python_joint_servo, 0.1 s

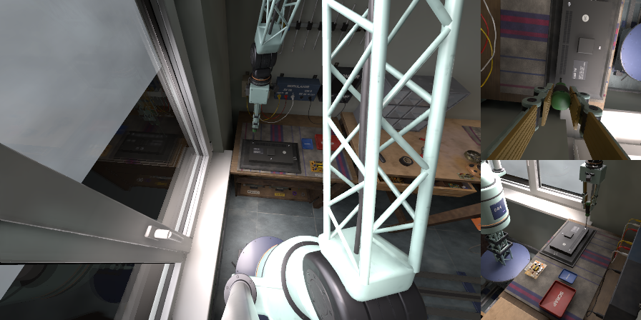R joints -16 39 112 0 30 108, 715 193 249, 0 0 -100, -100 3 0, 30. Torso joints 211. Camera 50 217 882, 54 5 -84, 9 -100 0
arm.servo_j([-0.276, 0.673, 1.951, -0.003, 0.520, 1.879])
arm.gripper.move(0.030)
torso.move(0.211)

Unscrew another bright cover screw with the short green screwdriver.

arm.servo_j([-0.275, 0.673, 1.953, -0.001, 0.519, 2.236])
arm.gripper.move(0.000)
